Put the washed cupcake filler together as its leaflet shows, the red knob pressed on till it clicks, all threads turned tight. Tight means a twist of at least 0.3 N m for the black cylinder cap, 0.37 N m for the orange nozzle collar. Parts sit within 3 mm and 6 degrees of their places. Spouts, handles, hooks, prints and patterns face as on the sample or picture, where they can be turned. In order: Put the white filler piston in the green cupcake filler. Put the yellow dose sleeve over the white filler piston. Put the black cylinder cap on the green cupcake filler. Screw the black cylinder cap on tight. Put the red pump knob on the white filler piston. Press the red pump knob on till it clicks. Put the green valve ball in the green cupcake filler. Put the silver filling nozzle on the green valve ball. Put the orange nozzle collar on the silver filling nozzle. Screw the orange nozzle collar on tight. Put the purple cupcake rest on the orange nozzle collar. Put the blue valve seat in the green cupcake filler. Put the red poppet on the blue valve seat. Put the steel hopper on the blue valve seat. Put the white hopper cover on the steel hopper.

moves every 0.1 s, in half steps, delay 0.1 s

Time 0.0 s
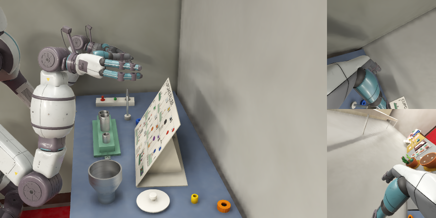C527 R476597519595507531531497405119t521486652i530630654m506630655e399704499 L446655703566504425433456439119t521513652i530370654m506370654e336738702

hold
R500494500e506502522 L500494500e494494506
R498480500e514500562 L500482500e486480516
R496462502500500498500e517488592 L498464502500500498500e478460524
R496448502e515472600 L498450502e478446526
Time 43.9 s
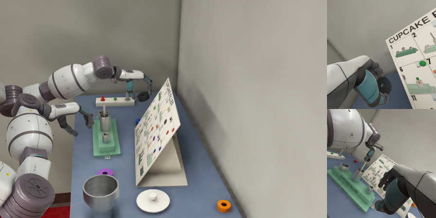C527 R418689575539589521579455542042t521527653i534589655m509590655e411671442 L472683651534592518420538453050t521478653i534408654m509407654e326686620

L418456433493498508500
L418462433491498516500
L416470433487496521500t503479496
L418472433486496527500
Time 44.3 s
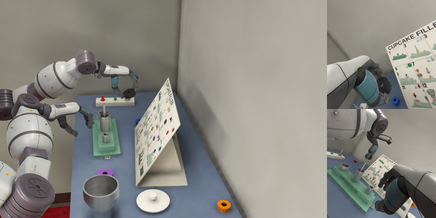C527 R418689575539589521579455542042t521527653i534589655m509590655e411671442 L457676639528595515419532451050t521478653i534408654m509407654e320689621

L418484433483498530500
L419492436481498534500
L433506446484498533500
L453516461487498528500
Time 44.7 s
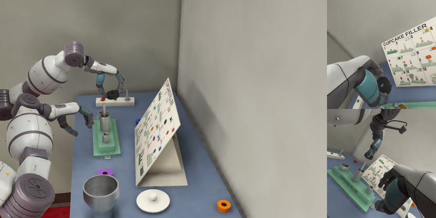C527 R418689575540589521579455542042t521527653i534589655m509590655e411671442 L439673625508600504416508446050t522478653i534408654m509407654e321689620

L475520478490500518500
hold
L498502499499500504500
hold
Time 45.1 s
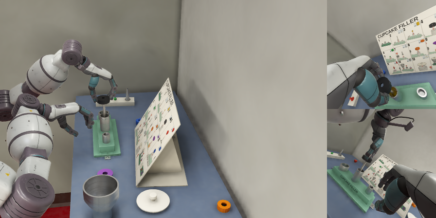C527 R418690575540589521579455542042t521527653i534589655m509590655e411671442 L435676621500600500416500446050t522478653i534408654m509407654e322689620

hold
L500502500
L502516499498500499500
L504530499
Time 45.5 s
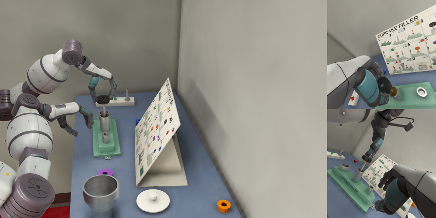C527 R418689575540589521579455542042t521527653i534589655m509590655e411671442 L435676621500600500416500446050t522478653i534408654m509407654e321689619

L502532499
L502522501
L500516500
L500514500
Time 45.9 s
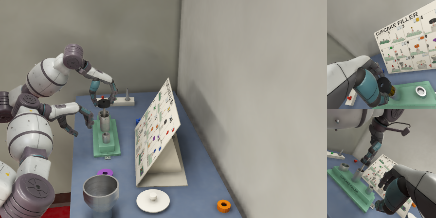C527 R418689575540589521579455542042t521527653i534589655m509590655e411671442 L435682621500600499416499446050t522478653i534408654m509407654e319691618

hold
hold
hold
Lt501479496i498512498m500510498
hold
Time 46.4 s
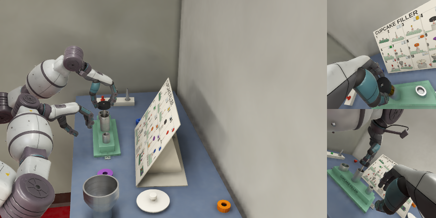C527 R418689575540589521579455542042t521527653i534589655m509590655e411671442 L435683621500600499416499446050t522478653i534408654m509407654e319691618

hold
L501516498499500498500e489504501
L501534496
L500546494
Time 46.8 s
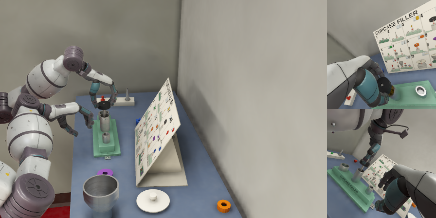C527 R418689575540589521579455542042t521527653i534589655m509590655e411671442 L436685621501600499416500446050t522478653i534408654m509407654e317692618

L501540496
L501530496
L501524498
L501518498
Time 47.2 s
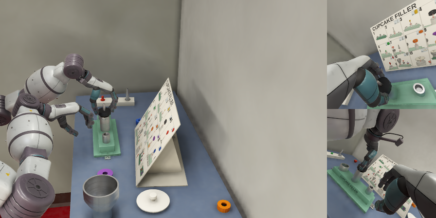C527 R418689575540589521579455542042t521527653i534589655m509590655e411671442 L436692620501600498416500446050t522478653i534408654m509407654e314695616

L500516500
hold
hold
hold
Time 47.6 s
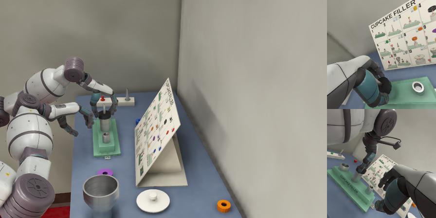C527 R418689575540589521579455542042t521527653i534589655m509590655e411671442 L436694620501600499416500446052t522480653i534408655m509407654e313695616

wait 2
Lt500489499i499506499m500505499
Lt499500500i500501500m500501500
Lt500501500i500499500m500499500
hold
Lt501500500i500499500m500499500
Li500499500m500499500
Lt500504500i500494500m500494500
Lt499508500i499489500m500490500
Lt499510500i500489500m500490500
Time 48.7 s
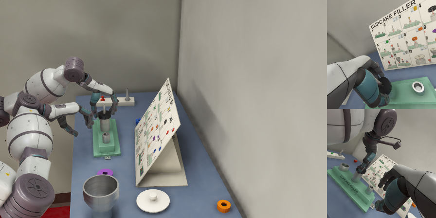C527 R418690575540589521579455542042t521527653i534589655m509590655e411671442 L436694620501600498416500446068t522486653i534398655m509398654e313695616

Lt499506500
Li500498500
hold
L507504504
L519510512501500502500
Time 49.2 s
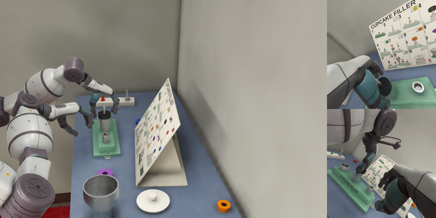C527 R418689575540589521579455542042t521527653i534589655m509590655e411671442 L436694620501600498416500446076t521490653i534394655m509394654e313695616

L522510525
L509506540501500502500
L501502551t500497500
L509502555t500492500
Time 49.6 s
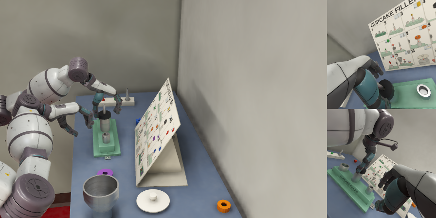C527 R418689574540589521579455542042t521527653i534589655m509590655e411671442 L438696627499600499416499446082t521496653i534394655m509394654e315693618

L527502548t501491500
L543500538t502491500
L554500521t503491501
L560500501t505493501
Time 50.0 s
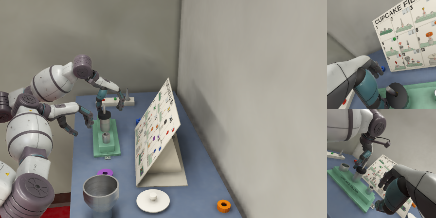C527 R418689575540589521579455542042t521527653i534589655m509590655e411671442 L445696635499600499416498446074t518489653i534394655m509394654e320690619

L554498481t505496501
L545498461t505499500
L526500447t505502500
L507500442t504505500
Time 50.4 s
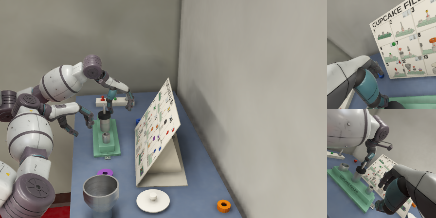C527 R419690575540589521579455542042t521527653i534589655m509590655e411671442 L454696629499600499416498446067t522482653i534394655m509394654e328689615

L484502443t503507500
L466502452t501509500
L452502467t497511500
L444502483t495511500
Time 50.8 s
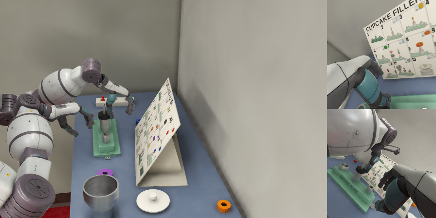C527 R419690574539589521579455542042t521527653i534589655m509590655e411671442 L451696620499600499416499446070t528484653i534394655m509394654e325693612

L444500504t493509500
L449502524t491506499e451504525
L459502538t491501499
L473500548t492498500
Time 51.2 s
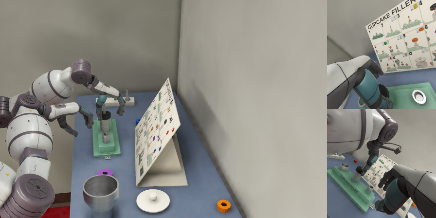C527 R418689575540589521579455542042t521527653i534589655m509590655e411671442 L440697621500600500416499446083t524497653i534394655m509394654e316694616

L491500552t494495500
L509500553t497494500
L526502545t499493500
L541500537t501494500
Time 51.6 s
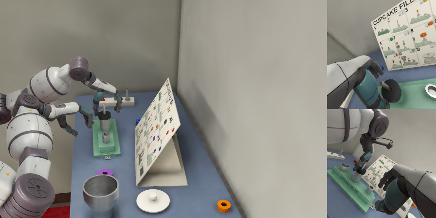C527 R418689575540589521579455542042t521527653i534589655m509590655e411671442 L439697631499600499416499446080t516494653i534394655m509394654e316692619

L551500519t503494501
L556498502t504494501
L554500481t505495501
L545500461t506498501
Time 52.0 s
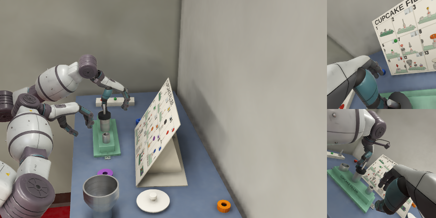C527 R418689575540589521579455542042t521527653i534589655m509590655e411671442 L451697634499600499416498446072t517487653i534394655m509394654e325689618

L527502445t506500500
L506502439t506503500
L484502441t504506500
L464502452t502509500
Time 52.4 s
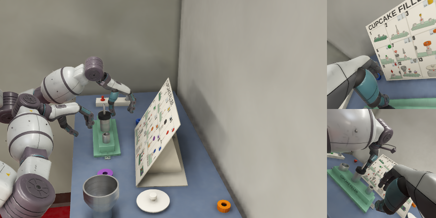C527 R419690575539589521579455542042t521527653i534589655m509590655e411671442 L454697625499600499416499446067t524481653i534394655m509394654e328690613

L451502469t499511500
L442504485t496511500
L443502504t493510499
L447502522t490506499
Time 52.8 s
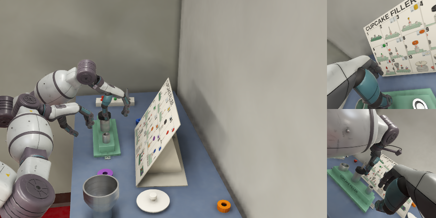C527 R418689574539589521579455542042t521527653i534589655m509590655e411671442 L444697619500600500416499446079t528494653i534394655m509394654e320694613

L460502536t491502499
L473502546t492497500
L490502553t494495500
L509500553t496493500e497482524
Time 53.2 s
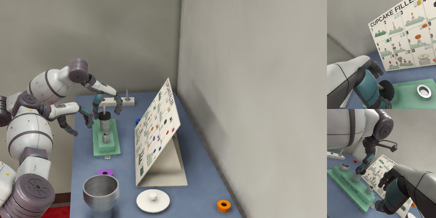C527 R418689575540589521579455542042t521527653i534589655m509590655e411671442 L438697626500600499416499446083t519497653i534394655m509394654e314694617

L526500545t499493500
L539500537t501492501
L549502519t503493501
L556500502t504494501
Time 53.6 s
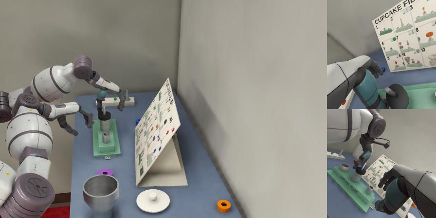C527 R418690575540589521579455542042t521527653i534589655m509590655e411671442 L444697635499600499416499446077t516491653i534394655m509394654e319690619

L554500481t505496500
L545500461t505498500
L526502447t506500500
L505502441t505503501
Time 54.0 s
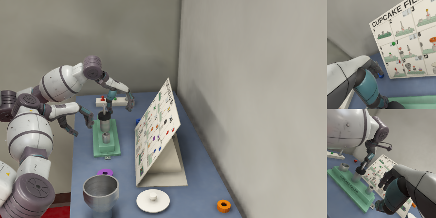C527 R419690575540589521579455542042t521527653i534589655m509590655e411671442 L454697629499600499416498446068t520483653i534394655m509394654e328689616

L484502441t504506501
L465502450t502509500
L452502467t499511500
L442504485t496511499
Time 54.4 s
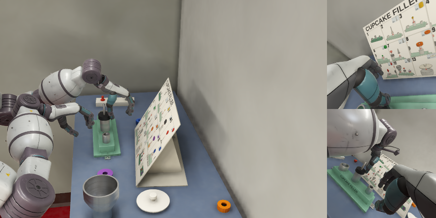C527 R419690574539589521579455542042t521527653i534589655m509590655e411671442 L451697620499600499416499446069t527484654i534394655m509394654e325693612

L443502504t494510499
L446502521t491507499
L461502526t491502500
L478502518t489499500
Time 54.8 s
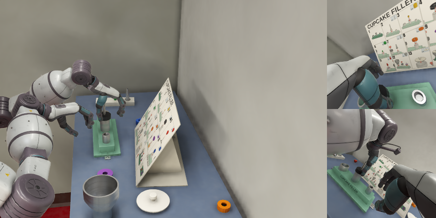C527 R418689575540589521579455542042t521527653i534589655m509590655e411671442 L440697622500600499416499446083t523497653i534394655m509394654e316695615

Lt493496500
Lt496494500
Lt499494500
L498500499t500493500
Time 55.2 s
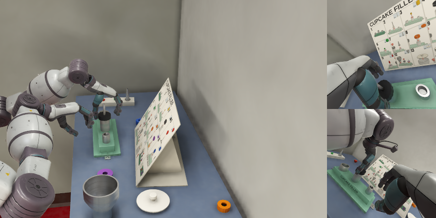C527 R418689575540589521579455542042t521527653i534589655m509590655e411671442 L439697622499600499416499446081t517495653i534394655m509394654e315695615

L486498492t501493501
L476498484t502493501
L479498485t503494500
Lt503500500
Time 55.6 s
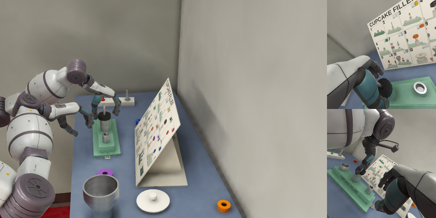C527 R418689575540589521579455542042t521527653i534589655m509590655e411671442 L436697620500600499416499446074t518488653i534394655m509394654e313696615

hold
Lt501503500
hold
Lt501496500i500503500m500504500
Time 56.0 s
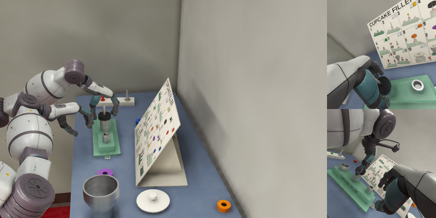C527 R418690575540589521579455542042t521527653i534589655m509590655e411671442 L436697620499600499416499446075t521489653i534394655m509394654e313696615

Li500505500m500505500
Lt500495500i500505500m500505500
Lt500496500i500505500m500505500
Lt500496500i500505500m500505500
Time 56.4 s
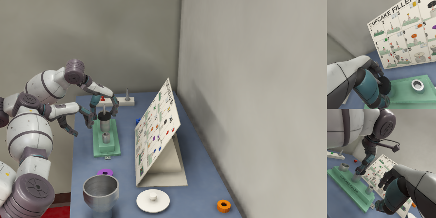C527 R418689575540589521579455542042t521527653i534589655m509590655e411671442 L435697620499600499416499446064t521484653i534400655m509400654e313696615

Lt500496500i500505500m500505500
Lt500496500i500505500m500505500
Lt500496500i500505500m500505500
Lt500496500i500505500m500505500
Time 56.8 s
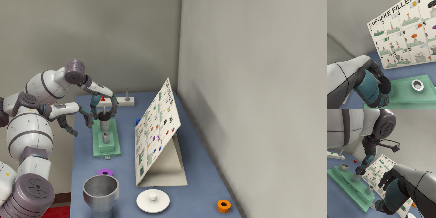C527 R418689575540589521579455542042t521527653i534589655m509590655e411671442 L436697620499600499416499446054t521480653i534406655m509406655e313696615

Lt500495499i500503499m500503499
Lt501481497i499509498m499509497
Lt503468493i498515497m499514495
L498498499500518500500t503464491i498517497m499516495
L500498500500550500500t504464491i498519497m499518495
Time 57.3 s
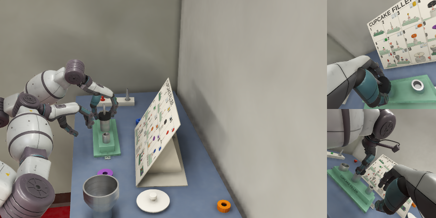C527 R418690575540589521579455542042t521527653i534589655m509590655e411671442 L435697620499600499414499449050t521477653i533407654m509408654e312695616

L500498500500574500500i499520496
L500498500499584498500t502465491
L498498499499580498500t500465491
L499498498498570499500
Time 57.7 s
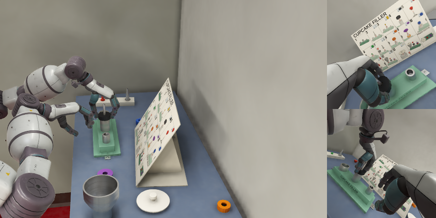C527 R418690575540589521579455542042t521527653i534589655m509590655e411671442 L436697621499600501400499498048t530477653i532406655m507410654e307689626

L498498493498550499500t492465490m501514495
L498498491498530499500t486466490i500523495
Lt483466490m502511496
Lt481467490
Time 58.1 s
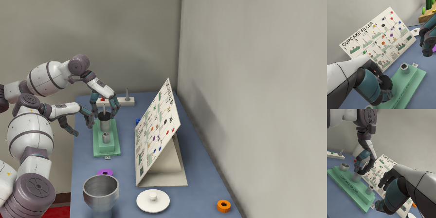C527 R418690575539589521579455542042t521527653i534589655m509590655e411671442 L436697622500600500402500518047t535475653i530404655m507413654e307685630

hold
L498498487498506499500t492475494i502518497m501509497
L498498487498494499500t495491499i501506499m501503499
L498498487500480500500t501500500i500499500m500499500
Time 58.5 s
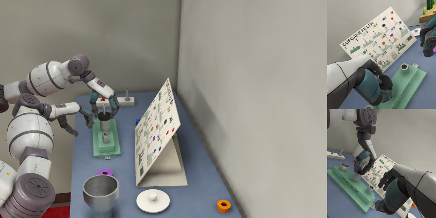C527 R418690575540589521579455542042t521527653i534589655m509590655e411671442 L436697622500600499401500512049t534476653i531404655m507412654e307686629

L498498487500470500500t501500500
L499498489500468500500t502500500i500499500
L500500492500478500500t502500499i500499500m500501499
L500500494t502501499i500497500m500499499
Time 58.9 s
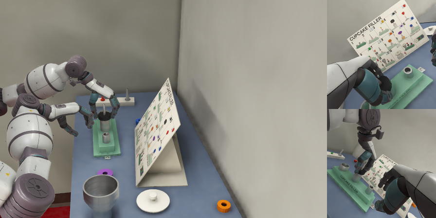C527 R418690575540589521579455542042t521527653i534589655m509590655e411671442 L436697620500600500400500494053t535478653i531402655m506409654e307689626

Lt497507500i500493500m501493499
Lt491510500i502490500m502487500
R500500500 Lt489510501i502490500m503484500
Lt491506500i502494500m502491500
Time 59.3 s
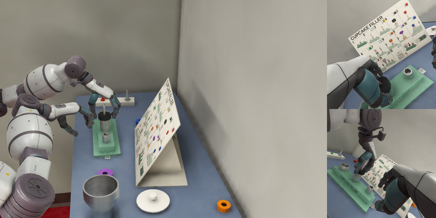C527 R418689575540589521579455542042t521527653i534589655m509590655e411671442 L435697620500600500400500494073t527487653i532392655m508396654e307689626

Li501499500m501498500
L499502502t497501500
Li501502500
Lt499500500i501503500
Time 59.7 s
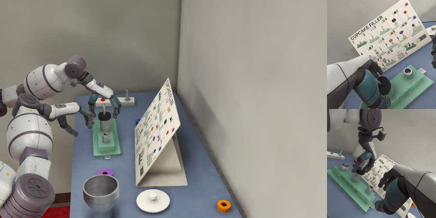C527 R418690575540589521579455542042t521527653i534589655m509590655e411671442 L435697620500600500400500493077t522490653i534393655m509394654e306689626

hold
Li500502500
hold
L500488500
L500468500
L499444502
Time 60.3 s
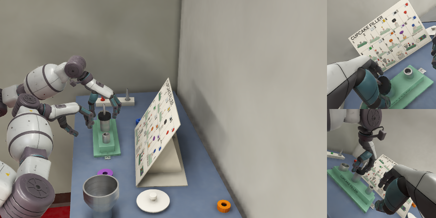C527 R418689575540589521579455542042t521527653i534589655m509590655e411671442 L435693620500600500400500493076t522490653i534394655m509394654e307688627

L500428500
L501418502
L505416506
L513426519
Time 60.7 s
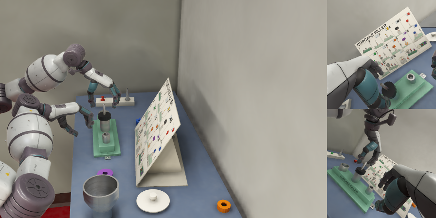C527 R418689575540589521579455542042t521527653i534589655m509590655e411671442 L436679621500600500400500493076t522490653i534394655m509394654e313683630

L526442537
L534460548
L532474545
L522486532
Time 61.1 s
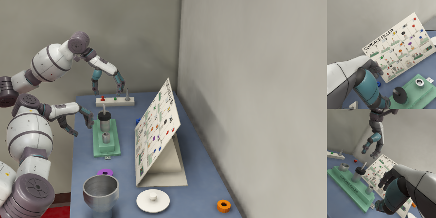C527 R418690575540589521579455542042t521527653i534589655m509590655e411671442 L442670629500600499400499494076t522490653i534394655m509394654e321677633

hold
hold
hold
L500500500
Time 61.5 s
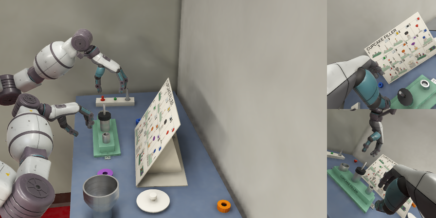C527 R418689575540589521579455542042t521527653i534589655m509590655e411671442 L442670630500600500400500493076t522490653i534394655m509394654e322676633

B501501500
B508505500
B519513500
B529519500
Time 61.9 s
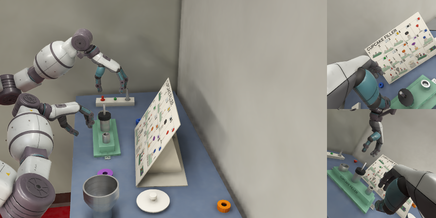C527 R421688578540589522579454542042t521527653i534589655m509590655e413671445 L445668633500600500400500493076t522490653i534394655m509394654e324676636

B530520500
B522514501
hold
hold
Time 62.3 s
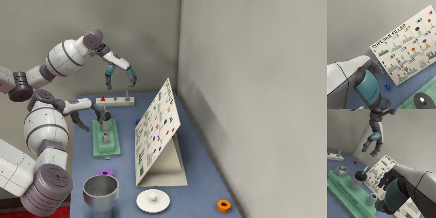C527 R429691588539590521579456542042t521527653i534589655m509590655e420671454 L453672644499600499400499493076t522490653i534394655m509394654e331676645

hold
hold
hold
hold
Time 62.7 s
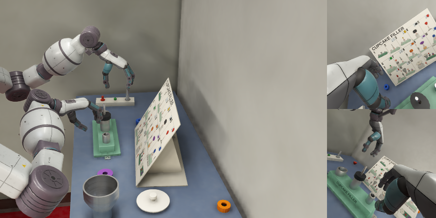C527 R426689585540589521579455542042t521527653i534589655m509590655e420671453 L450669641500600500400500493076t522490653i534394655m509394654e330676644

hold
hold
hold
hold
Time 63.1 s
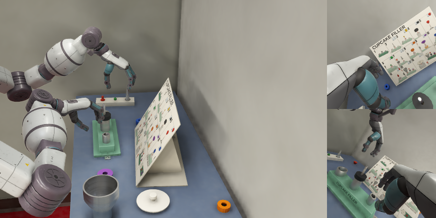C527 R427689585540589521579455542042t521527653i534589655m509590655e420671453 L451669641500600500400500493076t522490653i534394655m509394654e330676644

L514508523499494496500t500498500i500502500m500501500
L526514545497486489500t500495500i500505500m500505500
L538520568495476484500i500505500
L545524579494472479500t499495500i500505500m500505500
